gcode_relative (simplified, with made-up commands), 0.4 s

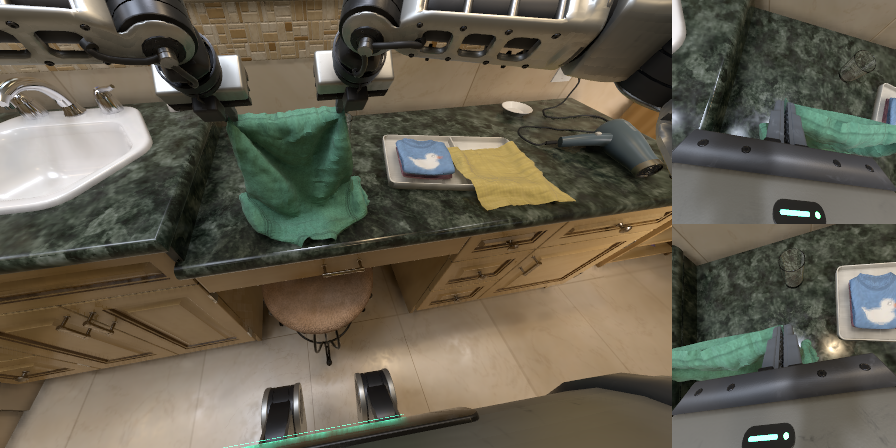R 569 -87 236, 68 2 -73, 4 -100 0, 3. L 562 123 236, 68 2 -73, 3 -100 0, 3. Base. Head -8 50. Camera 116 -11 430, 64 -9 -77, -14 -99 0

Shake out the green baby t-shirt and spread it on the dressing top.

T1 G91 G1 X8.9 Y22.3 Z-15.4 A-0.2 B-0.9 C0.0 S2.8
T2 G91 G1 X9.3 Y22.2 Z-14.4 A0.2 B-1.1 C0.0 S2.7
